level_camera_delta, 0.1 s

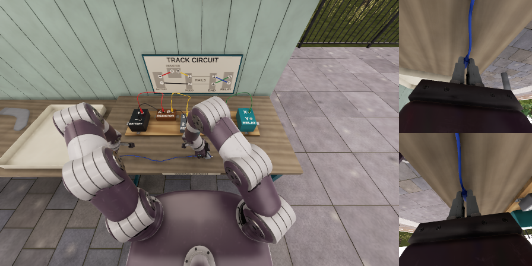R 48 732 368, 40 92 1, 1 -1 100, 12. L -496 728 368, -41 91 2, 3 3 -100, 12. Base. Camera 779, 0 81 59, 100 0 0

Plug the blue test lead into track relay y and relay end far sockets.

R503472502503508509488 L514467507508490496489 B500500500
